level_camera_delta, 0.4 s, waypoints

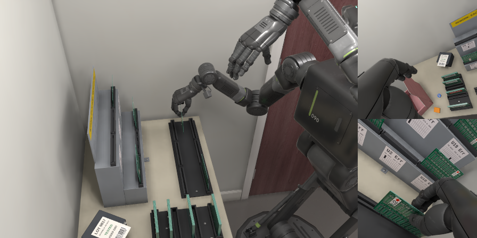R 12 995 1143, -3 100 2, -99 -2 -14, 0, tips 15 41 124, 23 53 125, 7 52 125, -10 41 57, -22 41 52. L 189 508 777, 0 100 0, 91 0 42, 96, tips 15 12 123, 21 -106 124, 4 -106 125, -13 -107 122, -28 -104 102. Base. Camera 1960, 0 67 74, 100 0 0

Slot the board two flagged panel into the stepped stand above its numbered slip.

R422462428503500503501t502515494i498493497m499491495r499501499l500501499 L500500500500500500500 B500500500
